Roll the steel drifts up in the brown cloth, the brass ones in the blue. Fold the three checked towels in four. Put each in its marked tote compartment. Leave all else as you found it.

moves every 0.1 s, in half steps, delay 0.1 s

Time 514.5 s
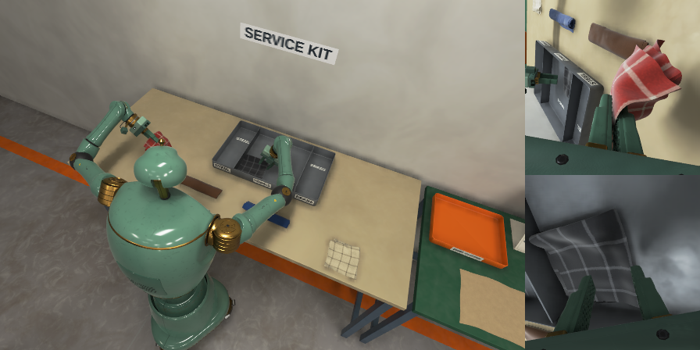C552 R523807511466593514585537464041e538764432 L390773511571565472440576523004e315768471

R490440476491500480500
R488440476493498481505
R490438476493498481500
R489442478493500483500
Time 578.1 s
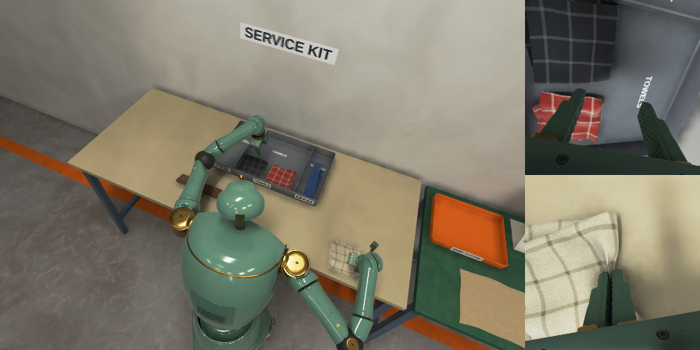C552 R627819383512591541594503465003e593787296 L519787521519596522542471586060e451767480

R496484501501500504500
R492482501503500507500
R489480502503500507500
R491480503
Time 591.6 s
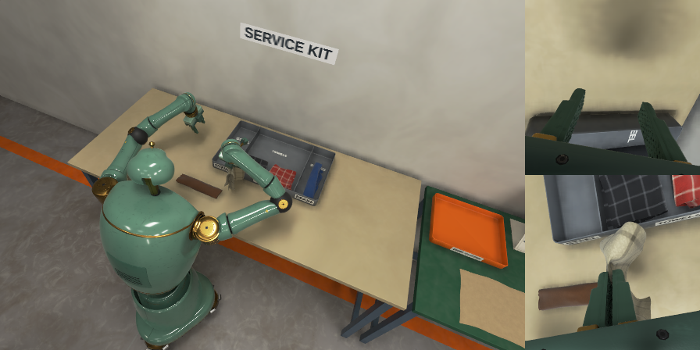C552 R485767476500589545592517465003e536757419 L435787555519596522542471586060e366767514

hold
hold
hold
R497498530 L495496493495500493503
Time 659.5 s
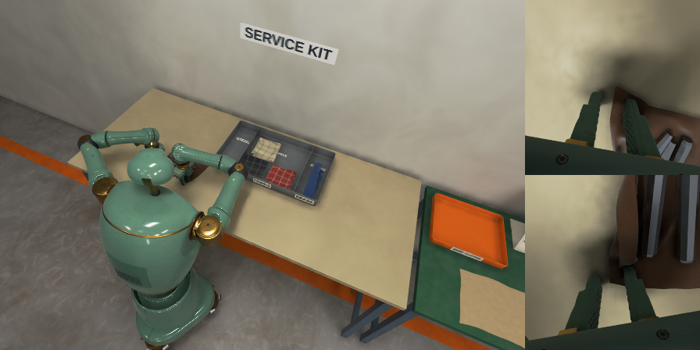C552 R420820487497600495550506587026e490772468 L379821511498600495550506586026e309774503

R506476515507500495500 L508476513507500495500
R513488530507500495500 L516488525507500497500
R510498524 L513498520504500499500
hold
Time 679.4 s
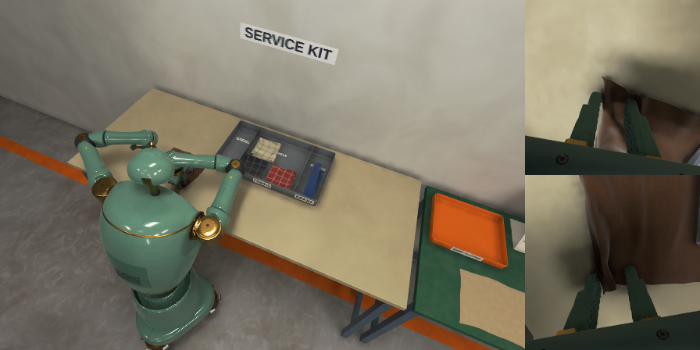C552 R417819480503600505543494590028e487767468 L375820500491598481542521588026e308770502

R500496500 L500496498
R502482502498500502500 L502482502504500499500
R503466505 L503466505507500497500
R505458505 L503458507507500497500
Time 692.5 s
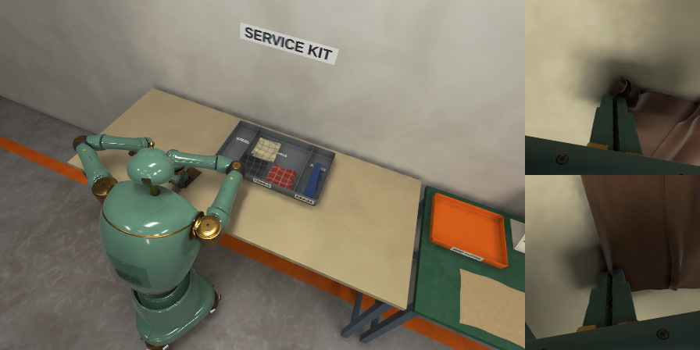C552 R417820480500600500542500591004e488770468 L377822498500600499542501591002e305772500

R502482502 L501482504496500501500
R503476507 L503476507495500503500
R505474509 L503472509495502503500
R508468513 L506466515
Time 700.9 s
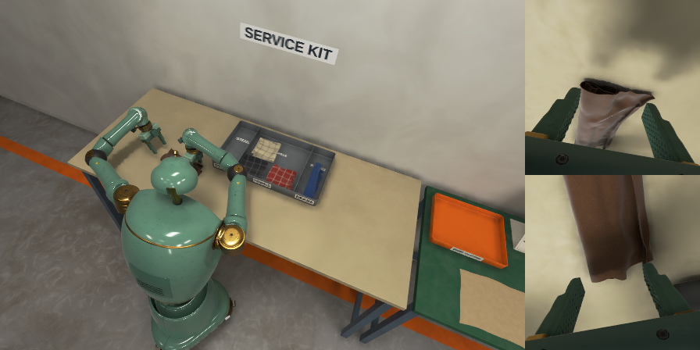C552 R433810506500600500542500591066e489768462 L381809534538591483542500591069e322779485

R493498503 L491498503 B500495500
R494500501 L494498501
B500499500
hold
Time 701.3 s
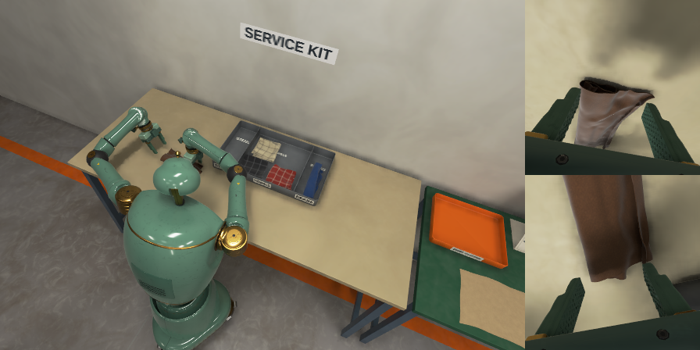C552 R433810506500600500542500591066e489768462 L382809534537591483542500591069e324779484

hold
hold
hold
R499510494500500500497
R500520490500500500494
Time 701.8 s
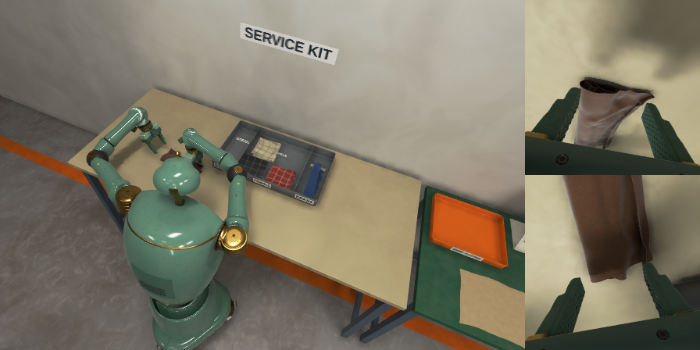C552 R433810506500600500542500591066e489768462 L382809534537591483542500591069e324779484

R500524488
R498522488
R499518492
R500514498
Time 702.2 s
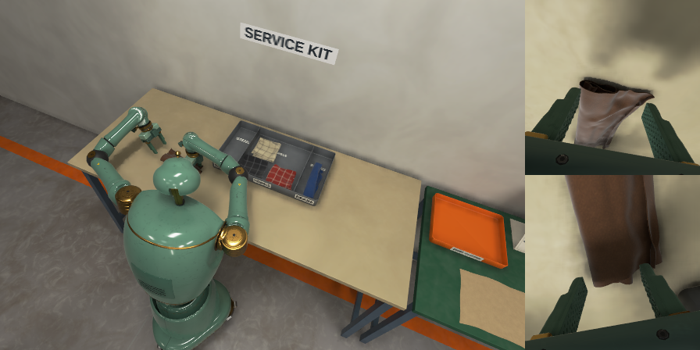C552 R433815504500600500542500591060e491772462 L382809534537591483542500591069e324779484

R500512500
R500512498500500500497
R500514498
R500512498
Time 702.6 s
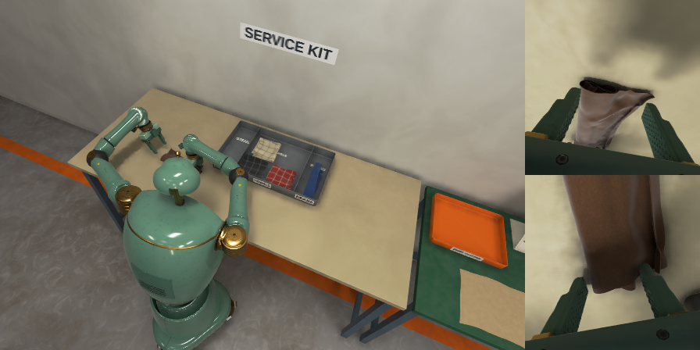C552 R433819503500600500542500591057e491774462 L382809534537591483542500591069e324779484

R500506498
hold
hold
R500500500500500500493
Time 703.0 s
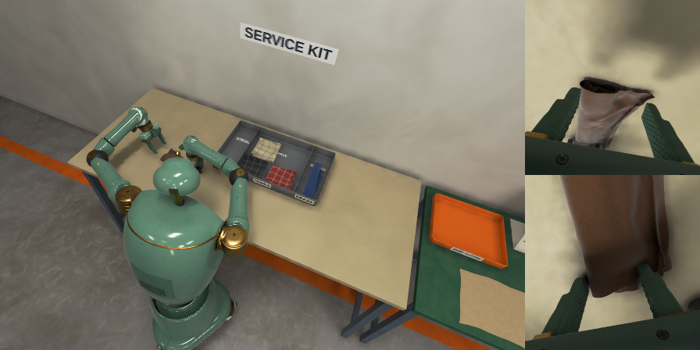C552 R433820503500600500542500591057e491775462 L382809534537591483542500591069e324779484

hold
hold
hold
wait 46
R500498498500500500490
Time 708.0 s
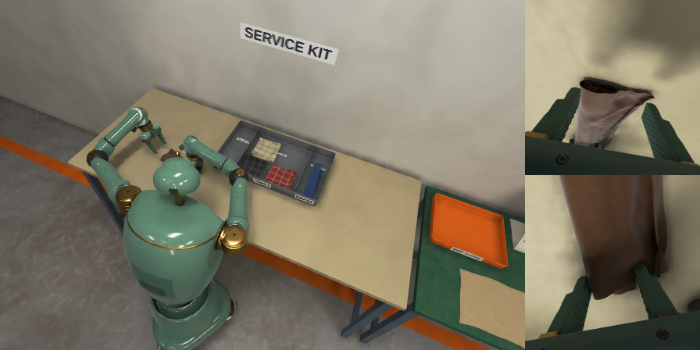C552 R433820503500600500542500591050e491775462 L382809534537591483542500591069e324779484

hold
R498498500
hold
hold
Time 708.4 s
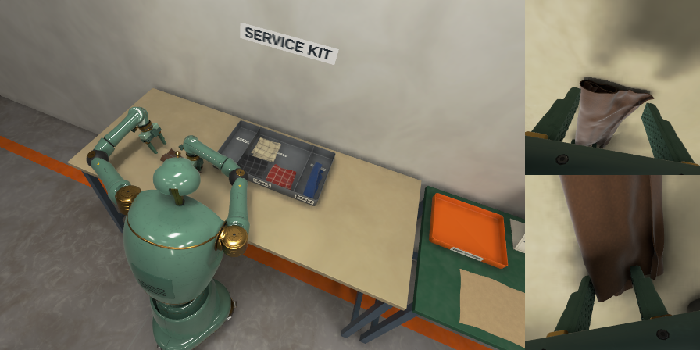C552 R433820504500600500542500591040e491775462 L382809534537591483542500591069e324779484

R500498498502500500490
R500498498502500500490
R500500498500500500500
hold
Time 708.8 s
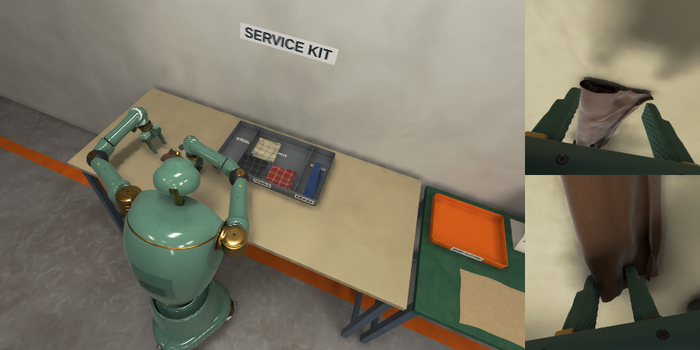C552 R433820503500600500542500591030e491775462 L382809534537591483542500591069e324779484

hold
R500498500500500500493
hold
hold
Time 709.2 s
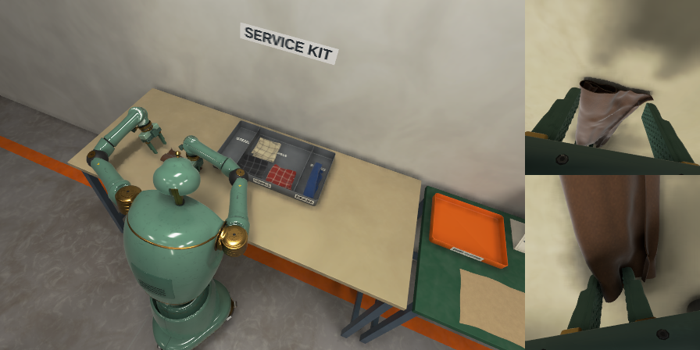C552 R433820504500600500542500591023e491775462 L382809534537591483542500591069e324779484

R500500498500500500494
hold
R498498498500500500494
R498498500
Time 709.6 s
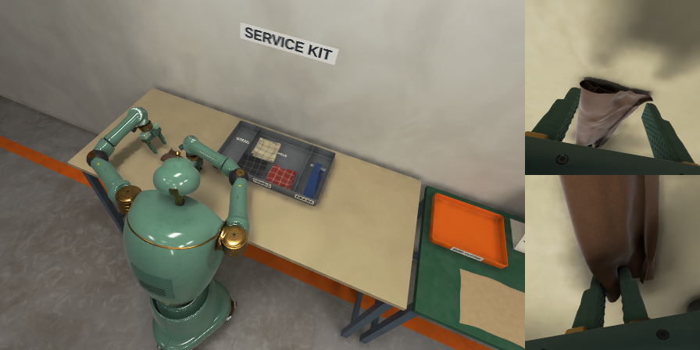C552 R433820504500600500542500591012e491775462 L382809534537591483542500591069e324779484

hold
hold
R500500498500500500496
hold
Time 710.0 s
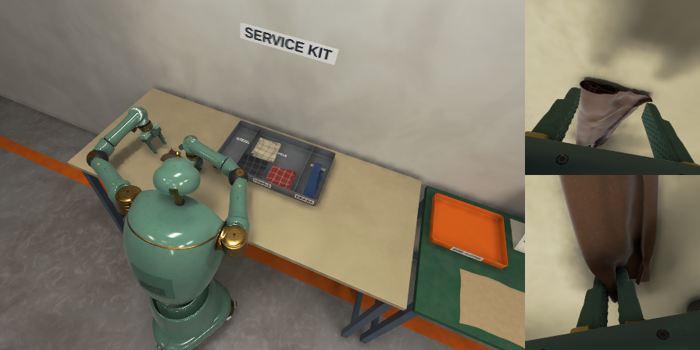C552 R433820504500600500542500591008e491775462 L382809534537591483542500591069e324779484

hold
R498498500
hold
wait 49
R498494498501500504500 L512498488
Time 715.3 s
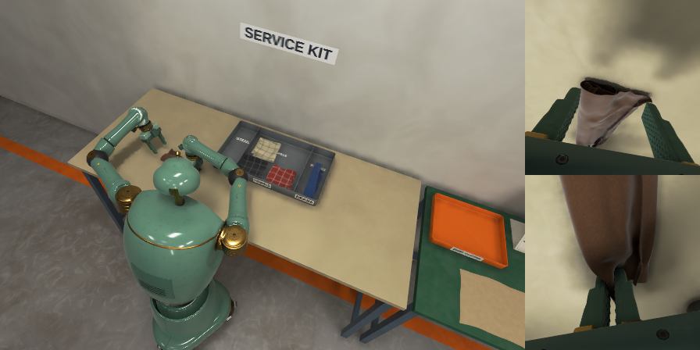C552 R433820504500600500542500591008e490775462 L382809534537591483542500591069e324779484

R498490498503500507500 L524498475
R500488500505500509500 L529498470
R500486500505500509500 L529498470
R498484500504500511500 L533500473500500502500
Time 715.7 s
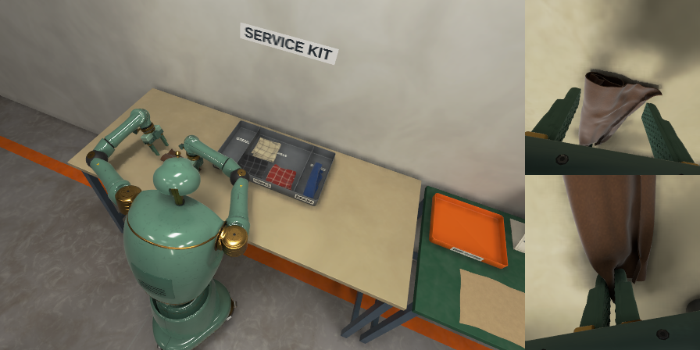C552 R432819504496600502542500591007e493776462 L386809530537591483542500591069e323779484

R498482500506500513500 L536500475502500502500
R496480499508500515500 L538502476
R498480500506500515500 L539504474500500502500
R496480499506500515500 L538504476500500502500
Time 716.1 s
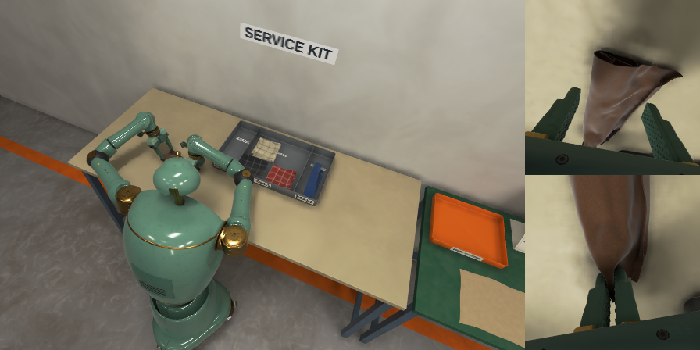C552 R432815504487599507542500591007e498777462 L393810525536592484542500591069e324779485

R498480500508500515500 L538502476502500502500
R498478500508500515500 L538502476
R498478498506500513500 L536502477
R498486498503500509500 L523502485
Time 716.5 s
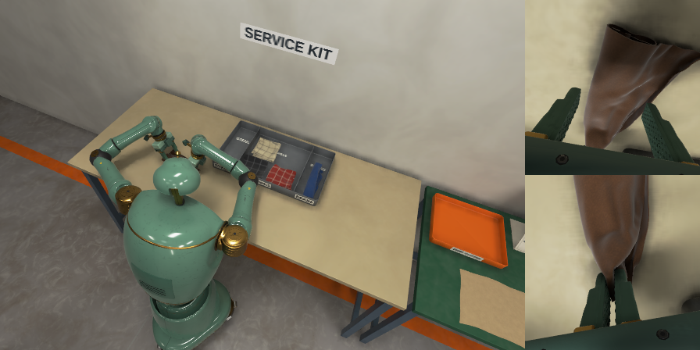C552 R431811504475596512542500591007e503779461 L402811520534593484542500591069e327780487

L507500493500500500500
hold
hold
hold
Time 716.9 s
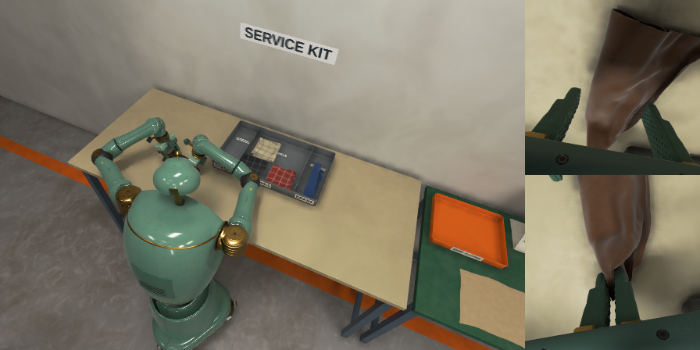C552 R431810504472595513542500591007e504780461 L405811518534593484542500591069e328780488

hold
R500490500503500505500 L511498494500500500496
R500484500505500507500 L524496488500500500494
R500482498505500509500 L531496483
R498482498503500509500 L527498484
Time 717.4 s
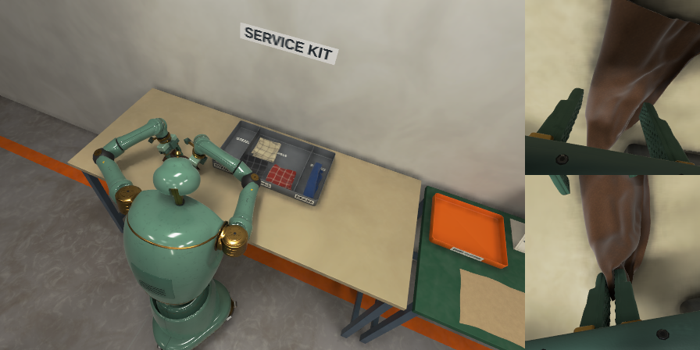C552 R431808504469594515542500591007e505780460 L408811516534593484542500591063e329780489

L520506489
L511514494
L507518495
R500496498 L507518495
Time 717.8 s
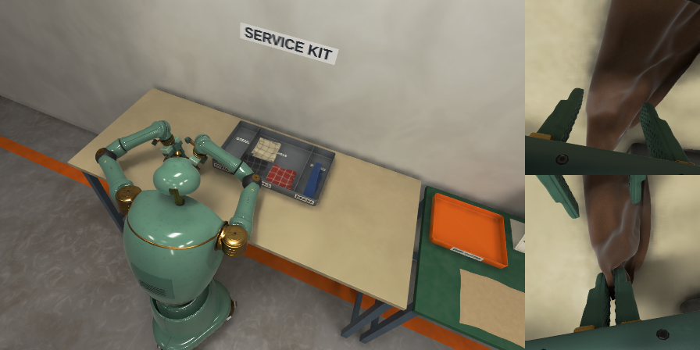C552 R431807504466593516542500591007e506781460 L412813514534593484542500591063e331781490

L509516493
L507516495
L505516497
L505514497
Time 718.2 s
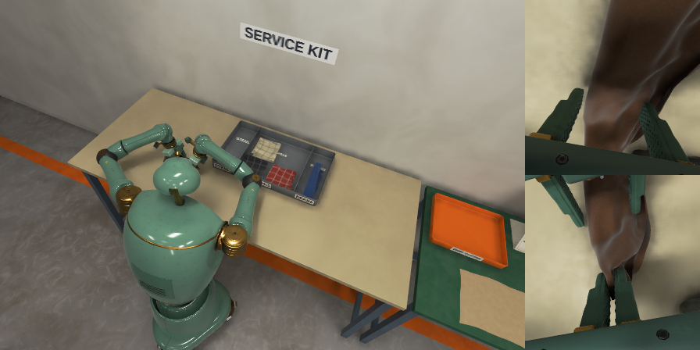C552 R431806504466593516542500591007e506781460 L413817513534593484542500591063e332783490

L505514495
L505514495
L505508497
hold
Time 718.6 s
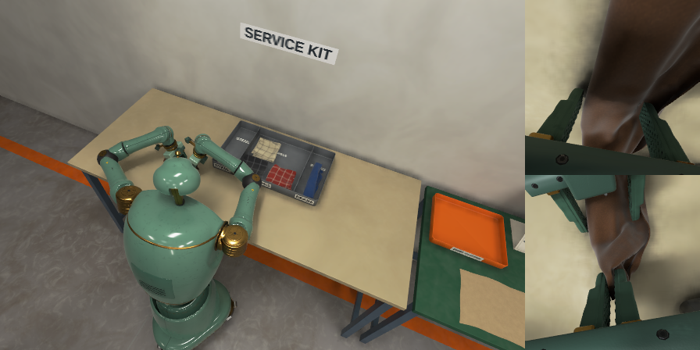C552 R431806504466593516542500591007e506781460 L414820513534593484542500591063e332785490

hold
L498498500500500500492
hold
L500498498
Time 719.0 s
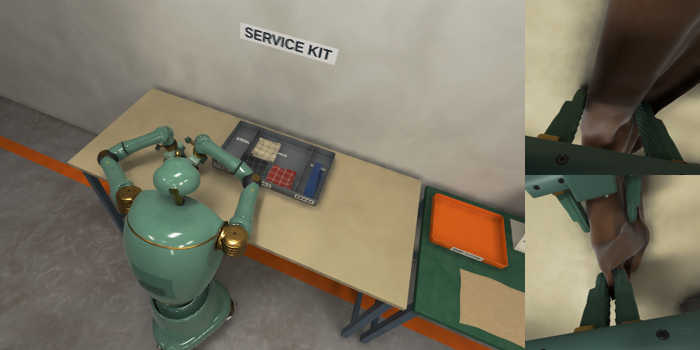C552 R431806504466593516542500591007e506781460 L414820513534593484542500591055e332785490

hold
hold
L500500498502500500493
hold
L498498498500500500500
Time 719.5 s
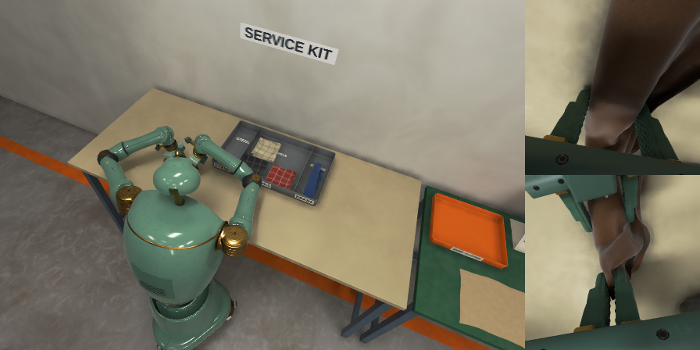C552 R431806504466593516542500591007e506781460 L415820513534593484542500591048e332785490

hold
L500498500500500500495
hold
L500498498
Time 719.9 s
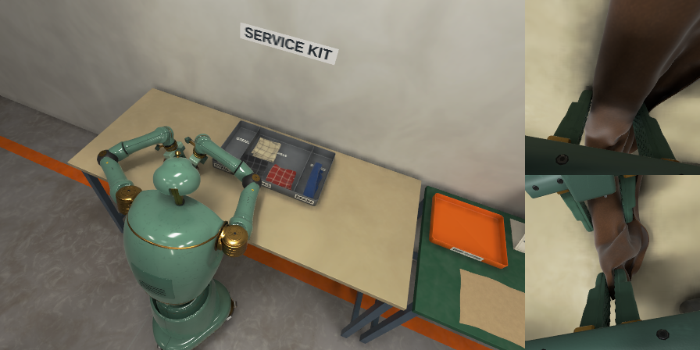C552 R431806504466593516542500591007e506781460 L414820513534593484542500591045e332785490

hold
L500498498500500500490
L500498498500500500490
L500498498500500500490
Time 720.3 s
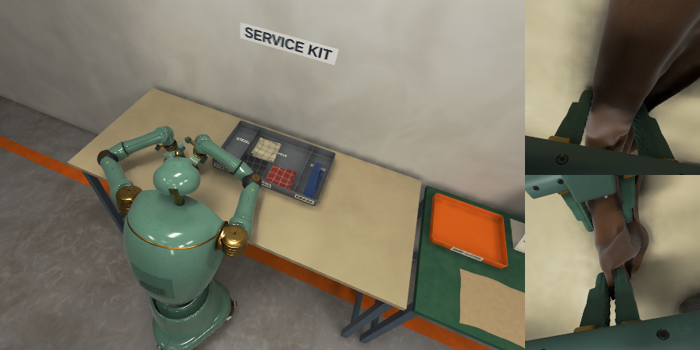C552 R431806504466593516542500591007e507781460 L415820513534593484542500591044e332785490

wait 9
R500498498502500500521
hold
L500496498
hold
R503498496500500500518
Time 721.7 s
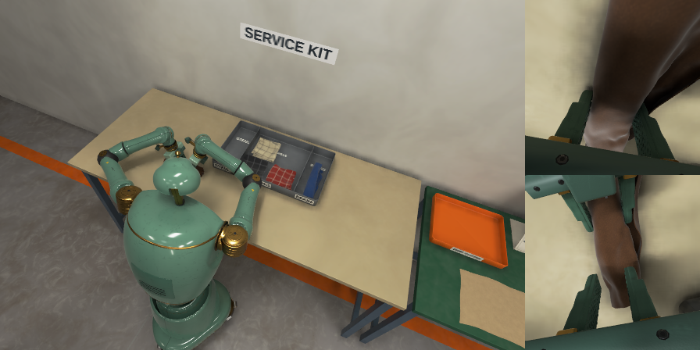C552 R431806504466593516543500590028e507781460 L415821513534593484542500591044e332785490

R509496493
R522486487 L500494498
R538474480 L500490498
R551462470498500500500 L500480498502496502500
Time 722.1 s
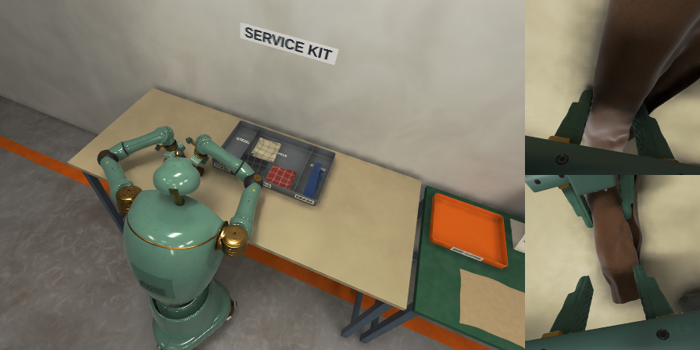C552 R433805503466593516542500591046e509780459 L415820513534593484542500591044e332785491

R559450459498500498500 L500470498503492505500
R567444450497500495500 L500458500503484509500
R571444446495500493500 L500444502504474511500
R575448445495498491500 L501438504504468511500
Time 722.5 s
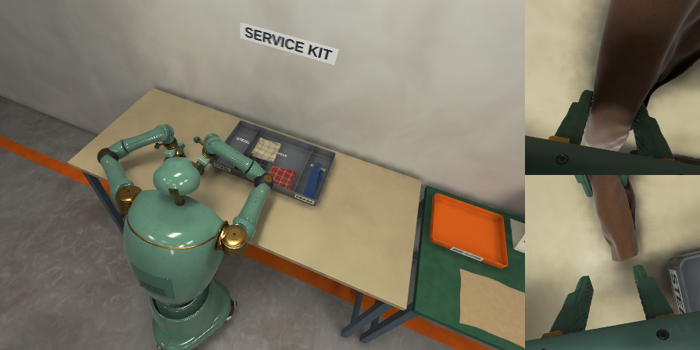C552 R446795495467593516543500590046e522773455 L415815513532594488536500593044e333781491

R578452441495498491500 L505436505502466511500
R580456440493500491500 L511438510503464509500
R582462442493500491500 L520442517503464509500
R578468443493500491500 L530452525501464506500
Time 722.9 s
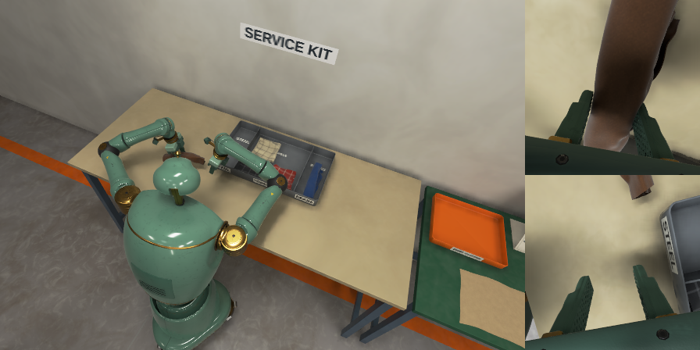C552 R463785483473595513542499591046e536763446 L416802515527596497511500599044e336773494

R574472445493500491500 L541462533501462506500
R565478449495500491500 L553474537499462504500
R556484456497500493500 L564484541500464502500
R544488464497500495500 L574490544502464500500
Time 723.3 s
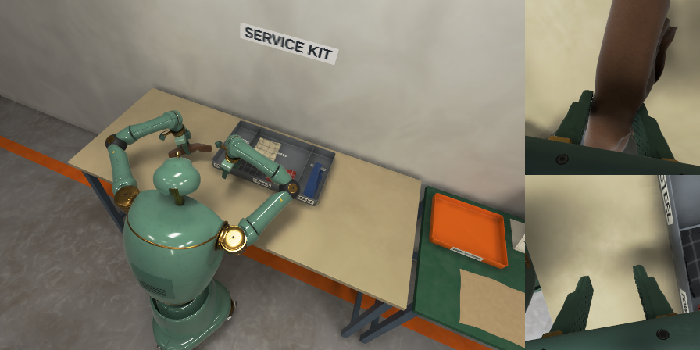C552 R478780471479597510542500591046e547757434 L425795522522597504483500599044e347765499

R533494473 L580494547502464498500
R519496483 L584496548502464498500
R507498491 L588494546503464496500
L591494541503464496500
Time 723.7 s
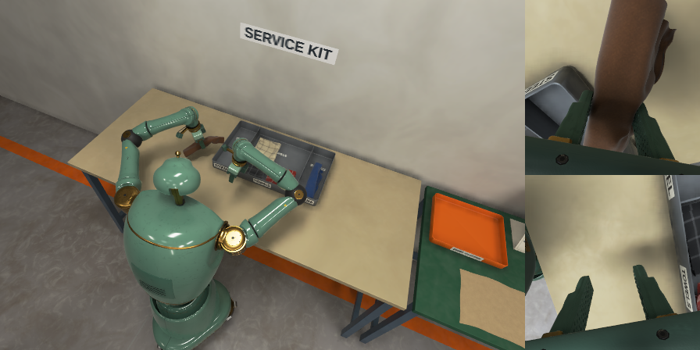C552 R485778466481598509542500591046e552755428 L442795532520598509457500590044e366761503

L591494537503464496500
R498498498 L590496530505464497500
L590498522505464495500
L583502515505464495500
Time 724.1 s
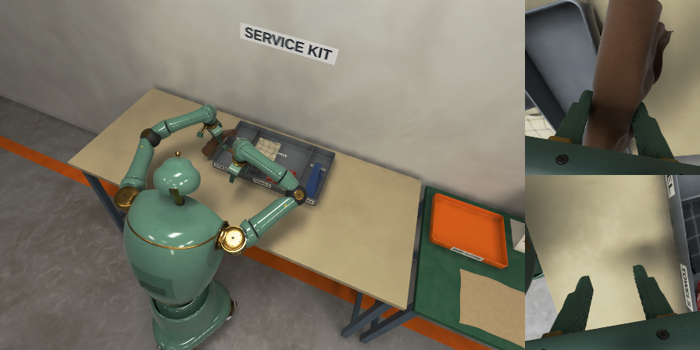C552 R486778465481598509542500591046e552755427 L462795540517597515434500575044e388758503

L576508508507464497500
L566514504507462497500
L557520497503464494490
L539528498501472496490
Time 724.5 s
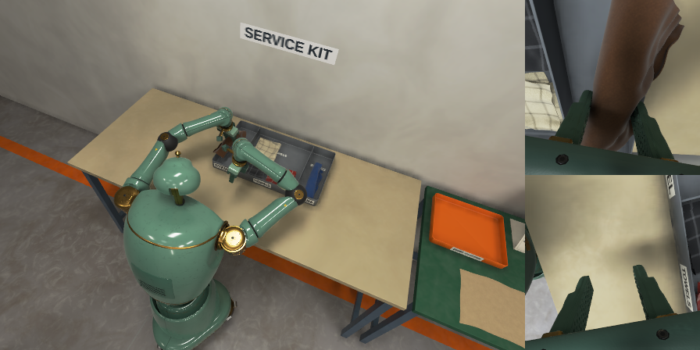C552 R486778465481598509542500591046e552755427 L479797543513596523416499553043e409758497

L525538496500482498490
L515548496500490498476
L506532499
hold
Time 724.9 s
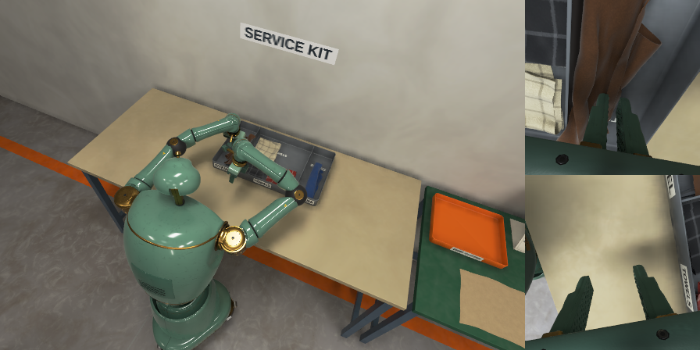C552 R486778465481598509542500591046e552755427 L485805542511596525408500539008e417762494

hold
L500498498500500500500
hold
hold
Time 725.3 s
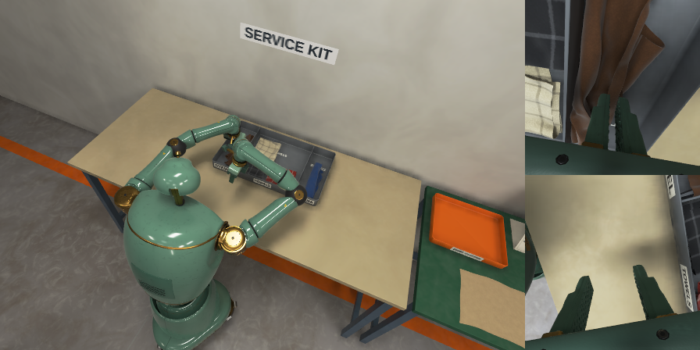C552 R486778465481598509542500591046e552755427 L486807542511596525408500539008e417763494

hold
hold
L498498500
hold
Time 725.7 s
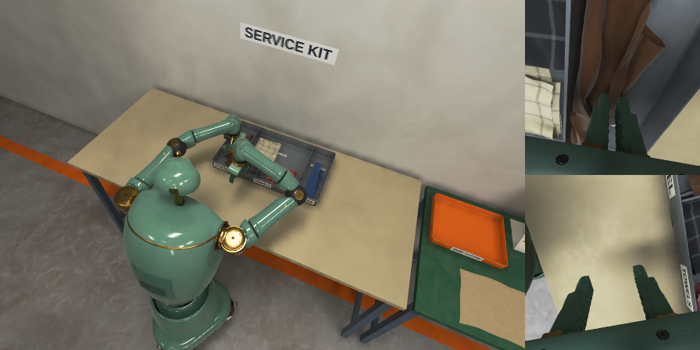C552 R486778465481598509542500591046e552755427 L486807542511596525408500539008e417763494

hold
hold
hold
hold
